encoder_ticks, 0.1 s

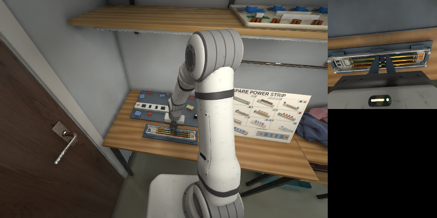R joints -16 29 128 1 23 23, 447 109 50, -1 0 -100, -13 -99 0, 19. Torso joints 456. Base. Camera 3 153 726, 67 2 -74, 4 -100 0
1870,2373,3509,2054,2315,2308,19,456,0,0,2048

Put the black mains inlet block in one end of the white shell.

1881,2341,3504,2051,2347,2306,19,456,0,0,2048
